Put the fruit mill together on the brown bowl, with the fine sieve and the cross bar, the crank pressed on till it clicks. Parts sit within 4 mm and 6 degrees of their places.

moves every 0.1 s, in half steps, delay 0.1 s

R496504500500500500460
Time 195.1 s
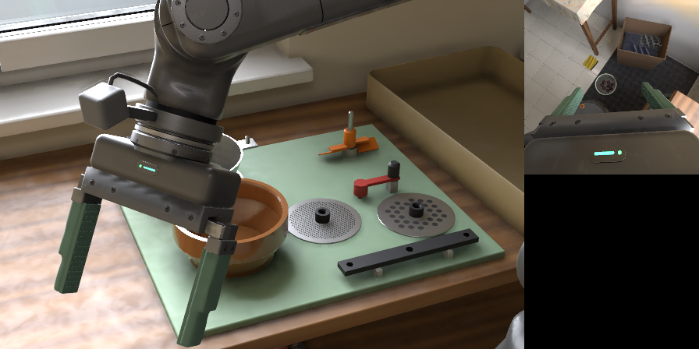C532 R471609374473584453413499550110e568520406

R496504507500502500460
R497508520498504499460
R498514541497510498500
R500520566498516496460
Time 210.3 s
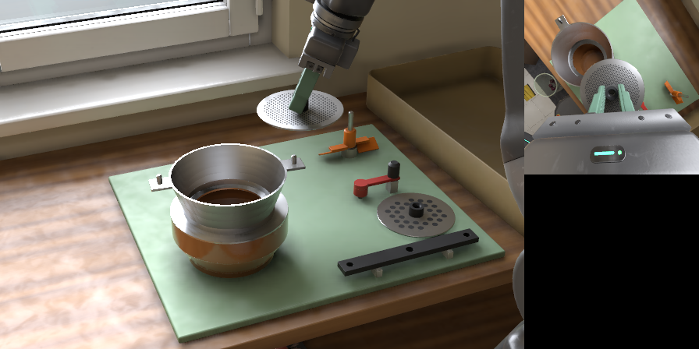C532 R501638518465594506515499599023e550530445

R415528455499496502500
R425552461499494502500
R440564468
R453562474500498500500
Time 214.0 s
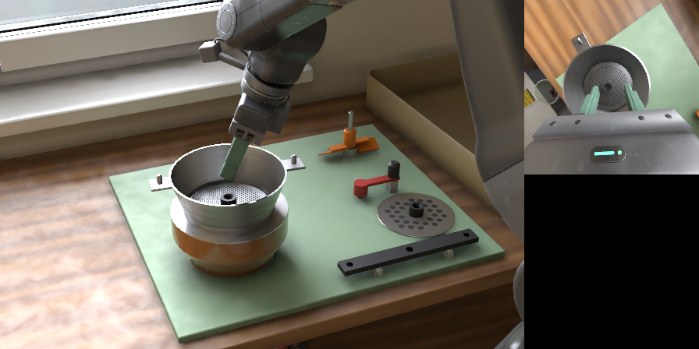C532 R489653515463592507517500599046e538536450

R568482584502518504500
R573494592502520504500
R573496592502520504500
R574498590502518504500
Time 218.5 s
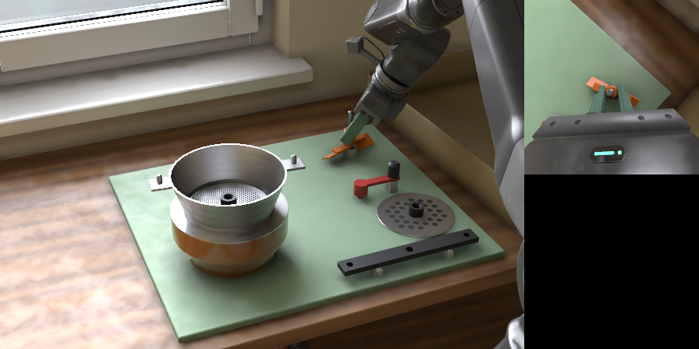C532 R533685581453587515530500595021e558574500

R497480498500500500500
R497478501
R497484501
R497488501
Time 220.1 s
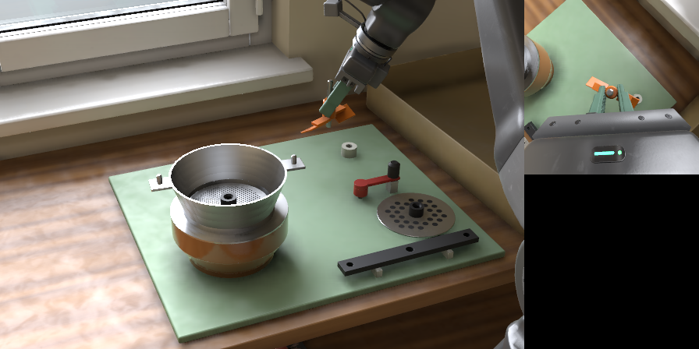C532 R519661561452587513525500597021e553551480

R443458421498492499500
R442458422498492499500
R442460422500494500500
R443460421500494500500
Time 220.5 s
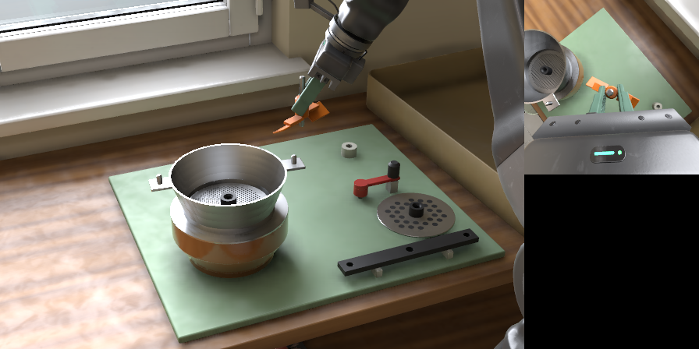C532 R507651543451587510520500598021e549541466

R441462420498494499500
R440472418498492499500
R439484416499492502500
R441502417499494502500
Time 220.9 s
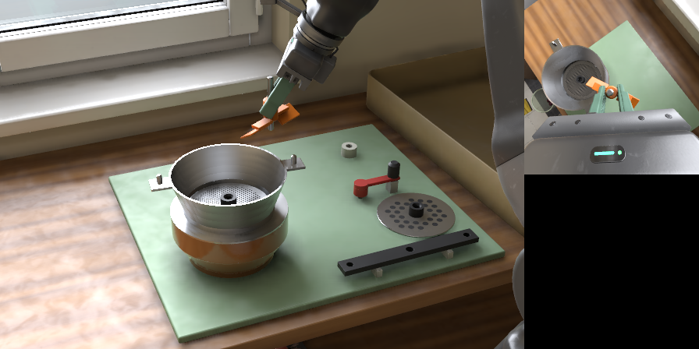C532 R494644525451587507515500599021e547534453

R443516421500496500500
R451524435
R460526450
R473522467
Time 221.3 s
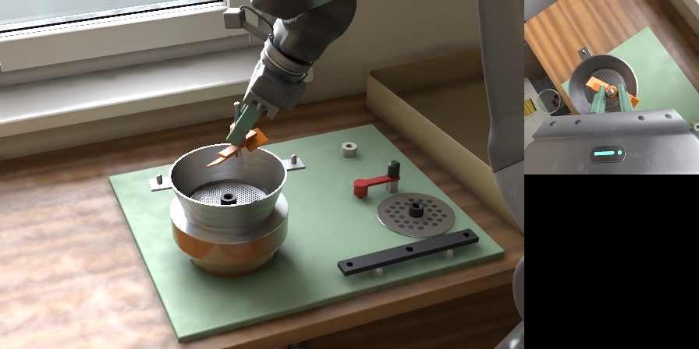C532 R484648510451587507513500599021e542533447

R485518479
R492510490
hold
hold
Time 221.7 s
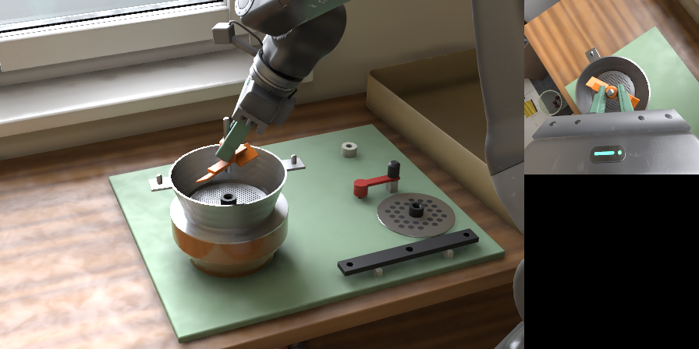C532 R482650507450587507513500599021e541533446

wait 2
R496512500
R496524500
R496536500
R497542498500498500500
R497540498
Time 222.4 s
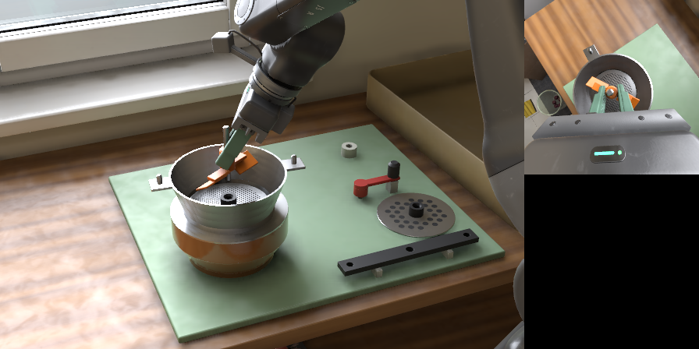C532 R482656507450587506513500599021e538536450

R497534501
R497528501
R497524501
R497520501
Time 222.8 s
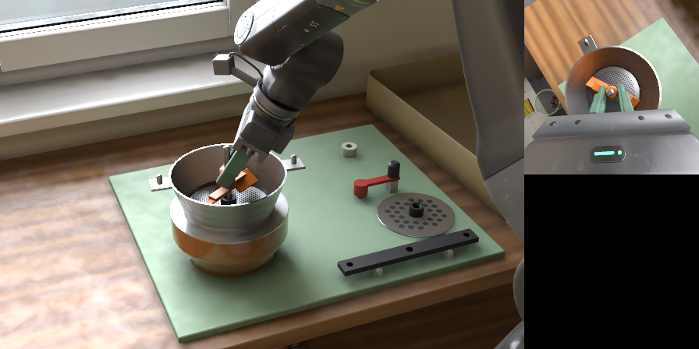C532 R482662507450587506512500599021e536538453

R497518501
R498512499
hold
hold
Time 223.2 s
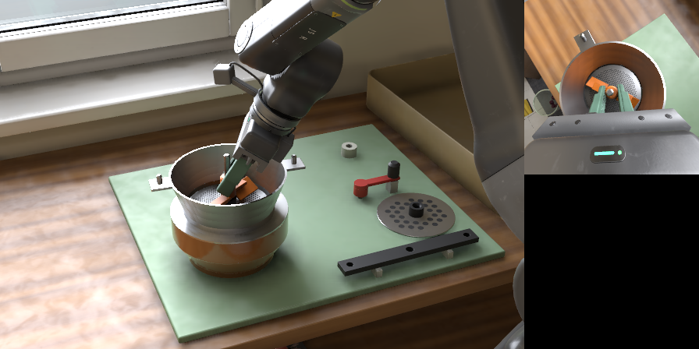C532 R482665507450586506512500599021e535539454

R496506500498500499510
R496506500498500499508
hold
hold
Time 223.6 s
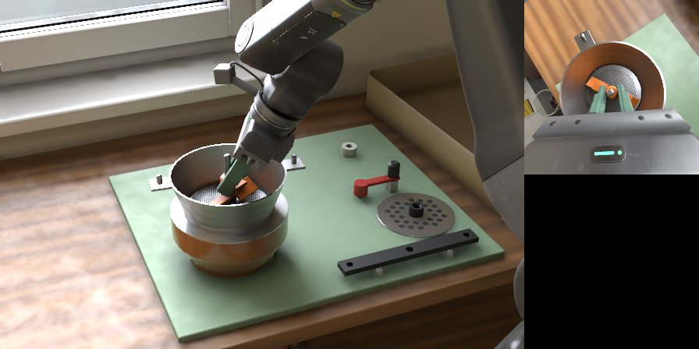C532 R482665507450587506512500599031e535539454

hold
hold
R498500499500500500517
R500490500
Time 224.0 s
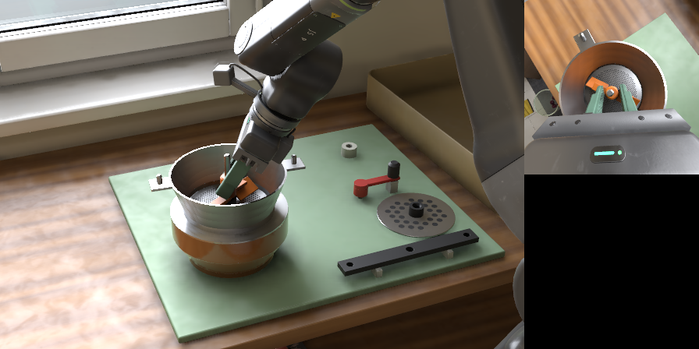C532 R482665507450587506512501599029e535539454

R504478500
R510458499
R518442497
R538432495501494498500
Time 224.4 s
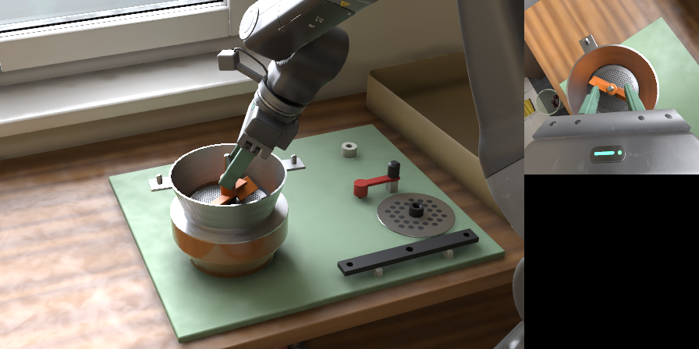C532 R485656507450586506512500599046e540534449

R561438495500488496500
R585472496500484496500
R598510497500480496500
R603534497500480496500
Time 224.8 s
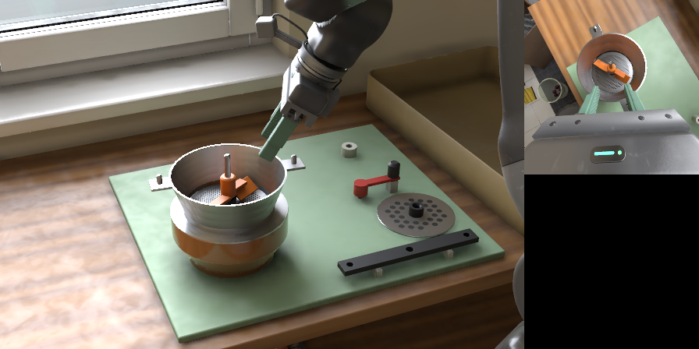C532 R503649506452588501501499600046e551529445

R603546497500480496500
R601554496500478493500
R598558497500478493500
R594564496501480494500
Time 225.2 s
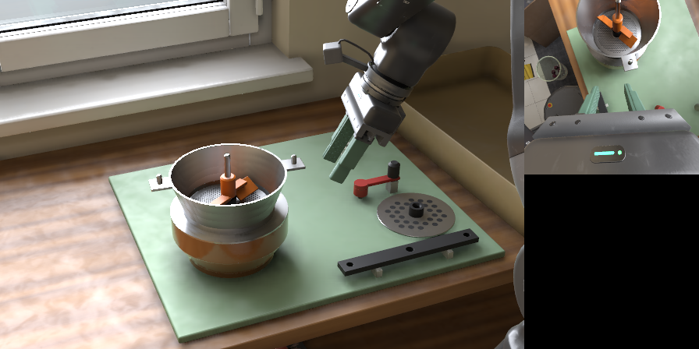C532 R526659505455589494485499599046e557532454

R592568495500480496500
R582566496500480496500
R572560497501482494500
R559550496500486496500
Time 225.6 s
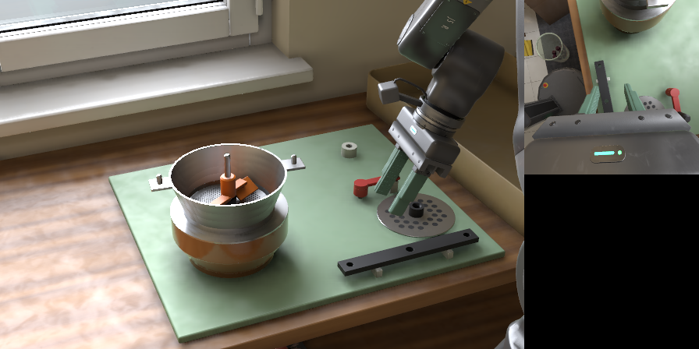C532 R547674504460591487469499595046e563538466

R544540497500488496500
R529530499500492496500
R517520499499496497500
R507510500
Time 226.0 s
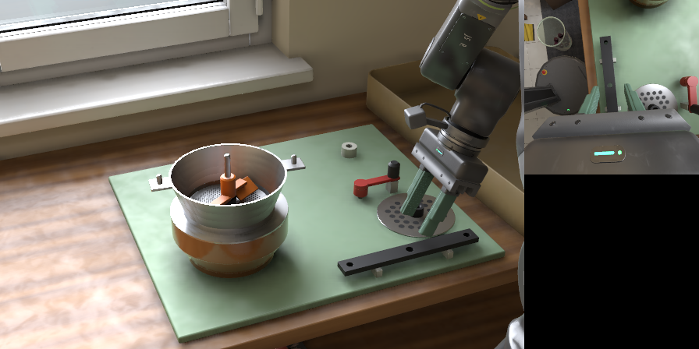C532 R553680504462591485464500593046e565542472

hold
R497502501
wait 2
R497510498500498500500
R493520496
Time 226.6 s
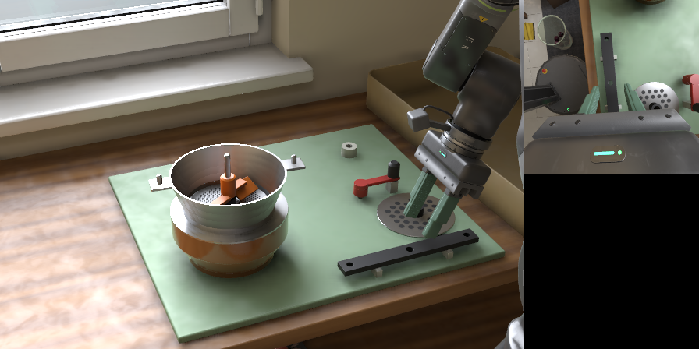C532 R553681504462591485463500593046e565542473

R488532493
R484540492501498498500
R485540493
R485534493500500500489
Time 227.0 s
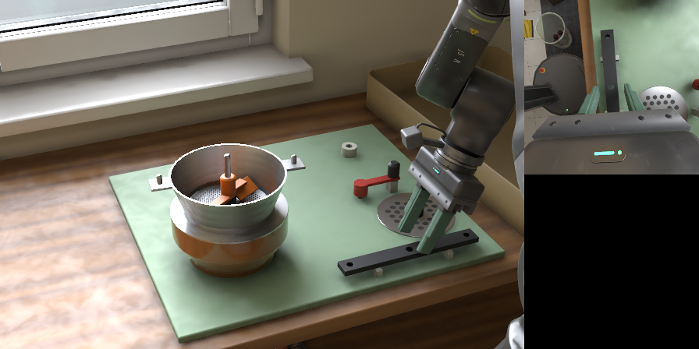C532 R551688502463592485462500593046e563547478

R489526495
R490518496
R494510499
hold
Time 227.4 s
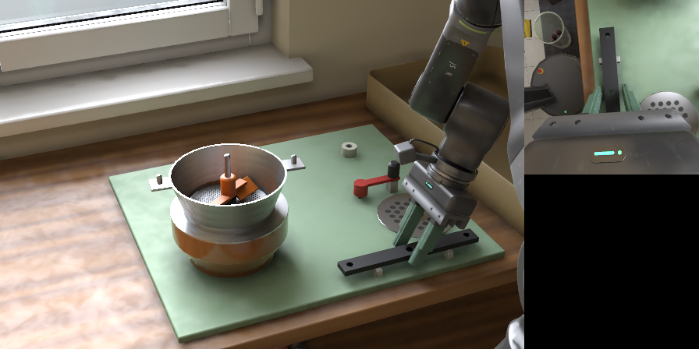C532 R550692501462591485463500593035e561550481

R497502501
R497502501500500500465
hold
hold
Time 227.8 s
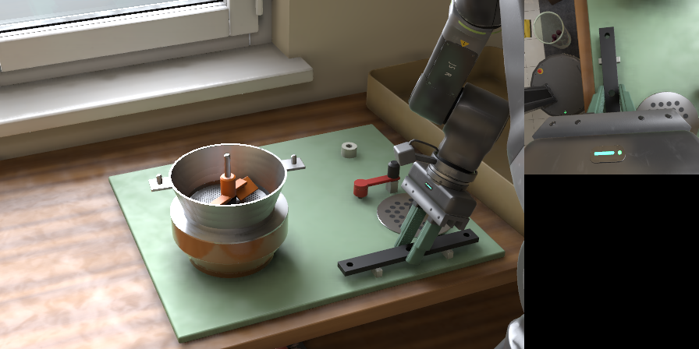C532 R550692502462591485463500593025e561550481

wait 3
R497490501
R497472501
R496448500
R491428499
R478412501500502500500
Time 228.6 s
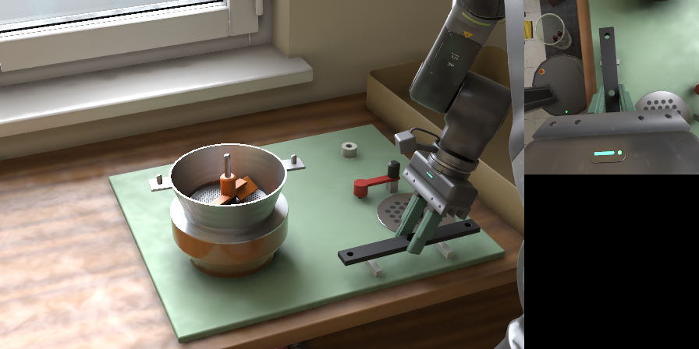C532 R549681502462591485463500593025e562542472

R464406501500504500500
R446410504500504500500
R430420507500504500500
R416434507500504500500
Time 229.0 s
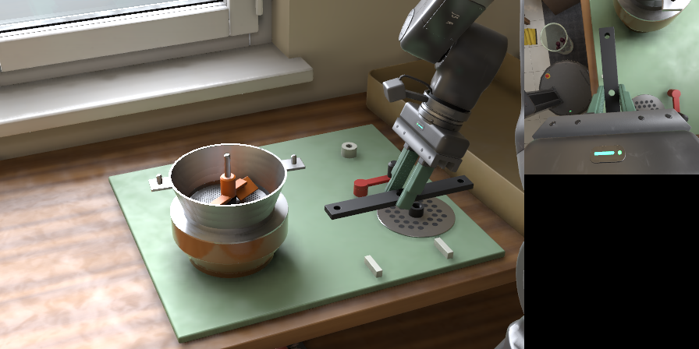C532 R538661502462591486466500594025e561532455

R407446506500504500500
R400458507499504502500
R396466509499504502500
R394474508500504500500
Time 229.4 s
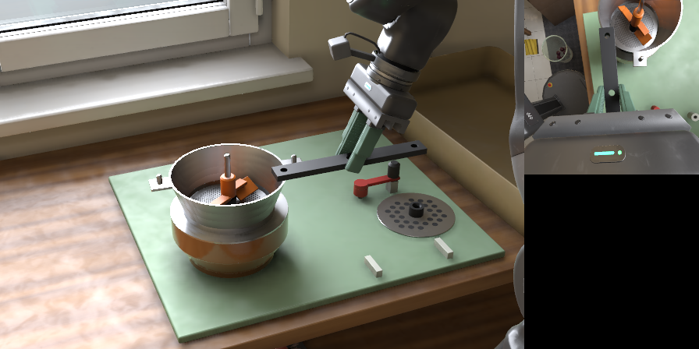C532 R517650504462591487469500595025e554530448

R393482507500504500500
R393492507502504501500
R396500509501504503500
R411506507
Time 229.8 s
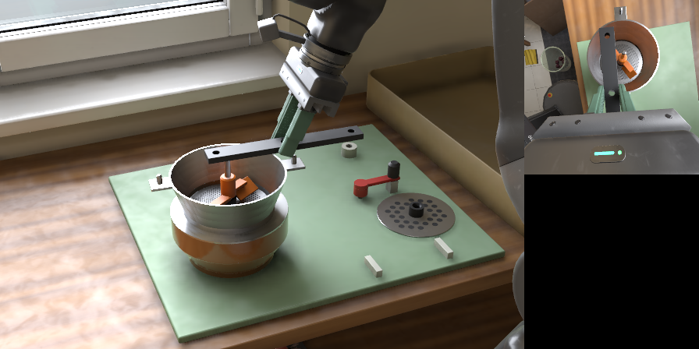C532 R494647505461591489472500596025e544533448

R429508506
R449508504500500500500
R466506502
R483504501
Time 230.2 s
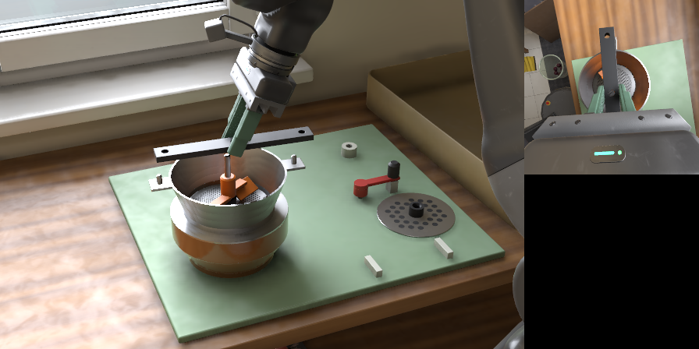C532 R483648506461591488472500596025e538536450

hold
hold
hold
hold
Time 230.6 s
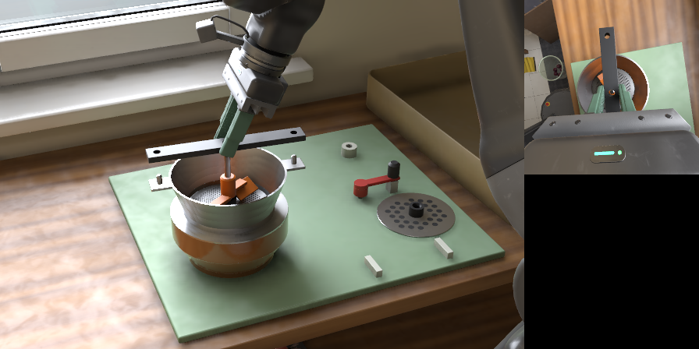C532 R482648506461591489472500596025e538536450

R497514501
R497524501500502500500
R497528501
R498528499
R498530499
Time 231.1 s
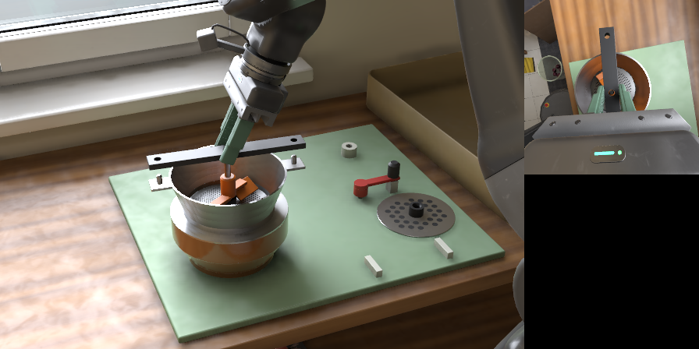C532 R482654506461591489473500596025e536538452

R497530501
R497528501
R497522501
R498514499
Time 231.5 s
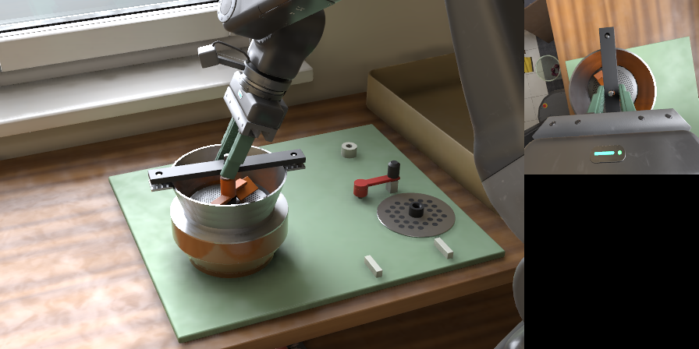C532 R482659507461591489473500596025e534540455

hold
hold
R497502501
hold
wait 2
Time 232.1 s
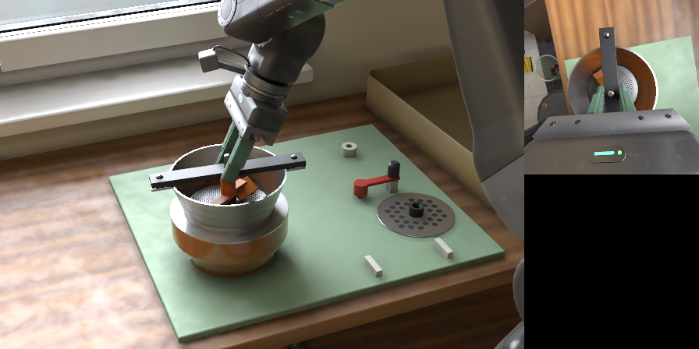C532 R482659507461591489473500596025e534540455

R496502500500500500510
R496504500500500500508
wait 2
R498502499500500500512
R498494499
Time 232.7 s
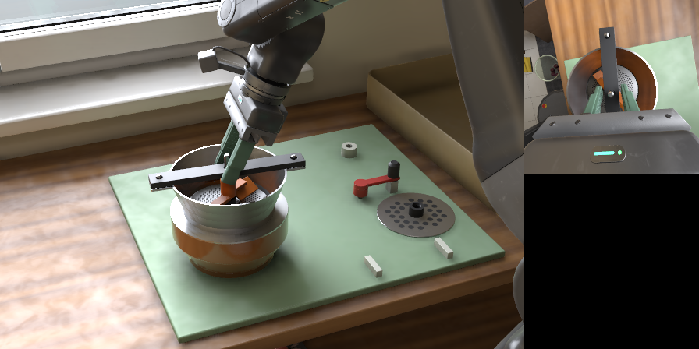C532 R482659506460591489473500596033e534540455

R497482501
R499460502
R504438505
R534452525502498497500
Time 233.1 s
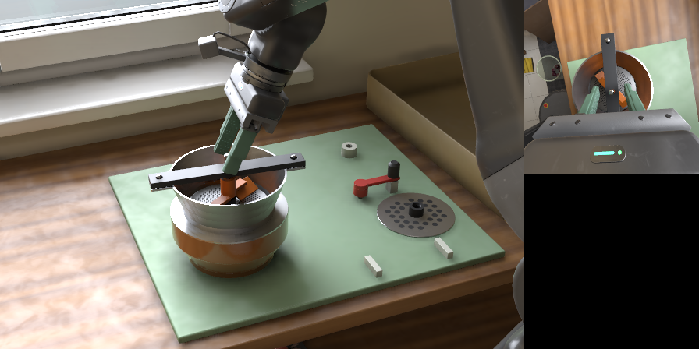C532 R483650507460591489473500596046e538536451

R571486553501496494500
R594512569502496489500
R599520572503496488500
R598522569505496489500
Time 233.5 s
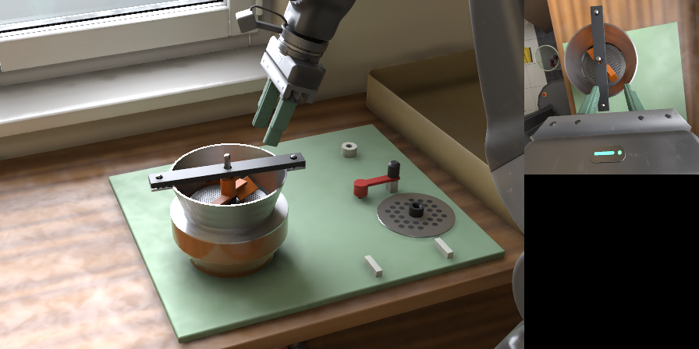C532 R502649520467594490470500595046e544537458

R600526571505494489500
R595538570505494489500
R590552567504496486500
R579566558504496486500
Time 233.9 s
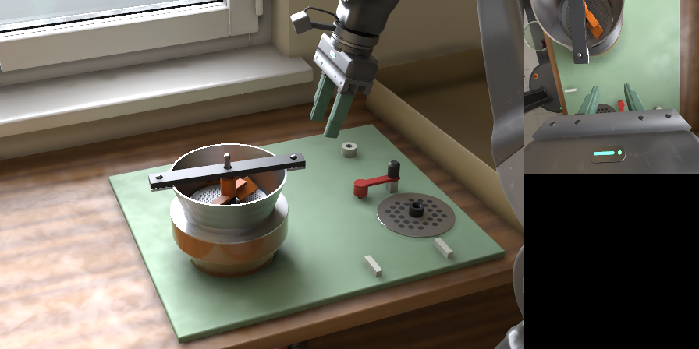C532 R526659537476597491466500594046e549543469

R565578547505496489500
R547578534504496490500
R531570522502496492500
R518554513503498495500
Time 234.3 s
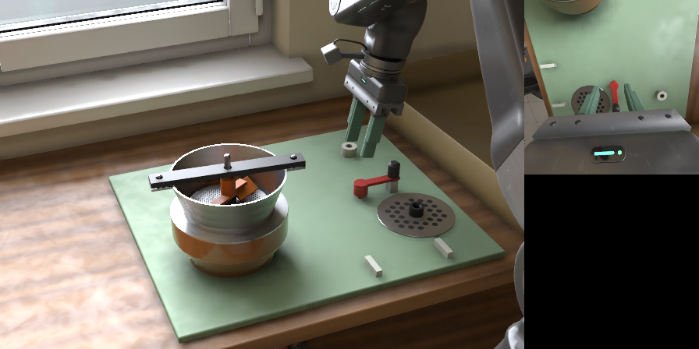C532 R536673544482598492463500593046e550552480

R509536508503500495500
R502520504
hold
hold
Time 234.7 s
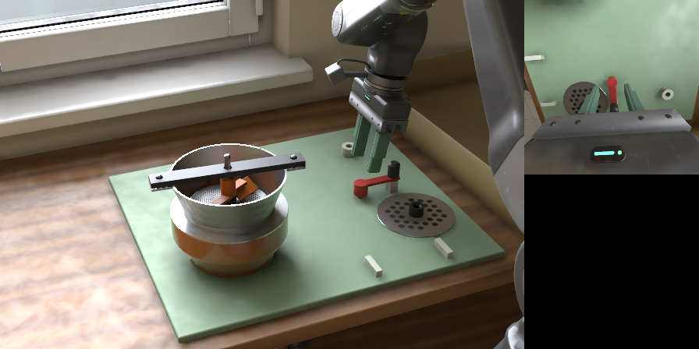C532 R537678545484598494463500593046e550555483

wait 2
R496512500
R494522499
R492538498
R489548498
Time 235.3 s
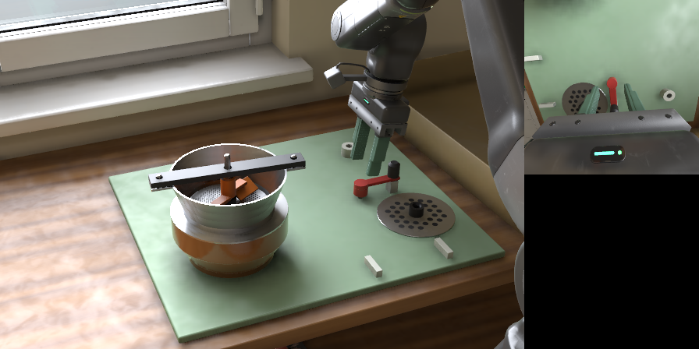C532 R537682545484598494463500593046e549557485

R489548498
R492540498500500500486
R495530497
R494522499
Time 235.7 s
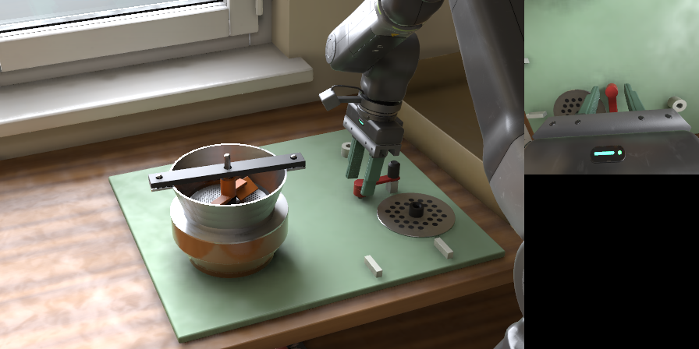C532 R535690544484598493463500593046e547562488

hold
R497506501
R497502501500500500468
hold
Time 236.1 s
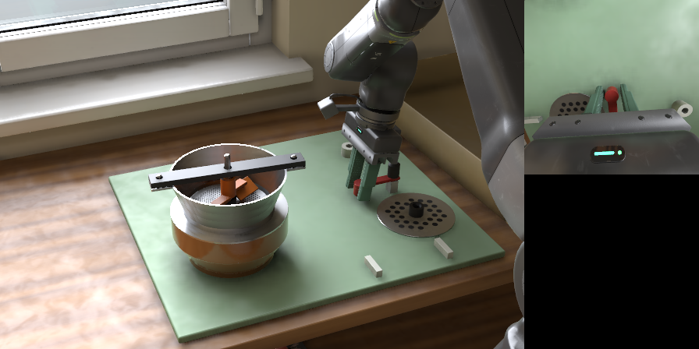C532 R535692544484598493463500593023e546563489

hold
R498502499
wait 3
R497490501
R497474501
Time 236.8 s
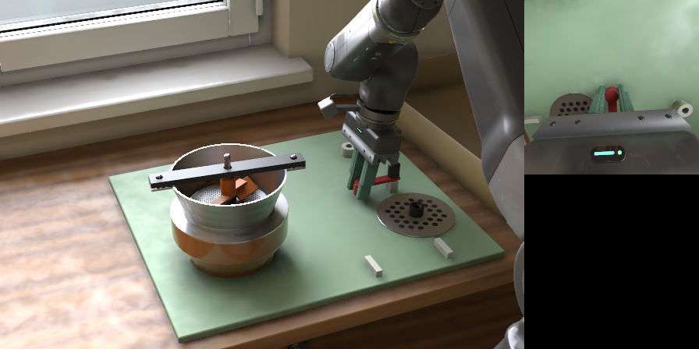C532 R535691544484598493463500593023e547562488

R495454497
R490436494500502500500
R474424484500506500500
R457422471498510499500
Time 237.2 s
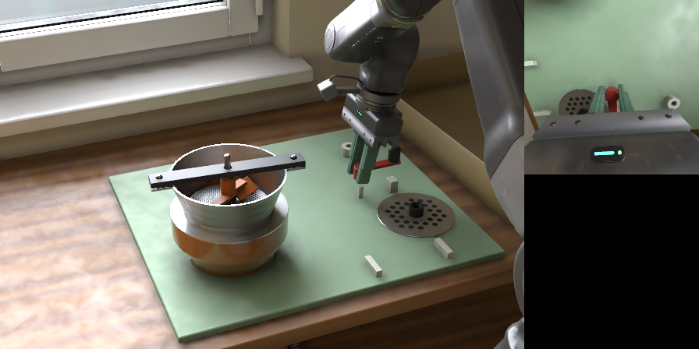C532 R533677543483598494465500594023e548553481

R440430461498514499500
R431438455498516499500
R429444452498514499500
R429444452500514500500
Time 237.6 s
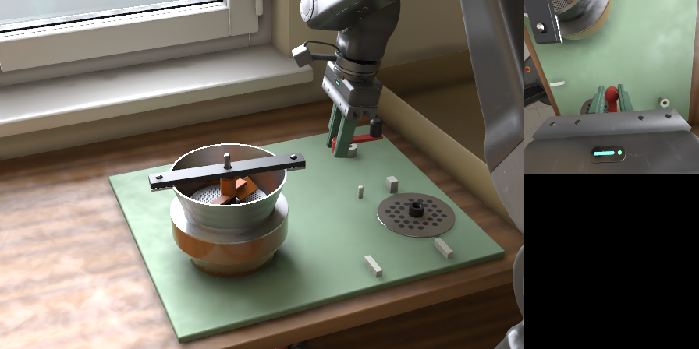C532 R519662533483599495475501597023e544544468

R429444452500514500500
R429444452498514499500
R425452450498514499500
R423460450500514500500
